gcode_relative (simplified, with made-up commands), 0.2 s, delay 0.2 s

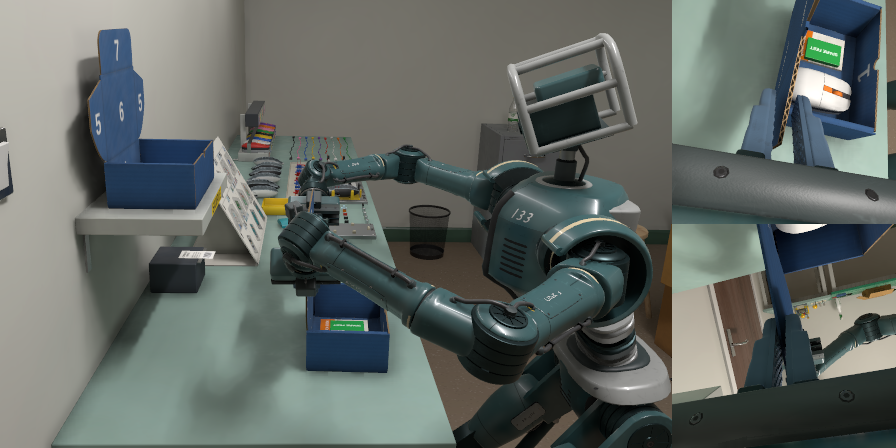R 498 -95 178, 1 88 -47, -100 1 1, 6. L 510 140 183, -2 -74 -67, -100 1 1, 16. Base. Camera 508 1185 627, -4 -95 -30, -100 4 2

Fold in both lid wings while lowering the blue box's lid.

T1 G91 G1 X0.0 Y0.0 Z0.0 A0.0 B0.0 C0.0 S0.2
T2 G91 G1 X20.3 Y4.3 Z-0.7 A-0.1 B-0.1 C0.0 S25.6
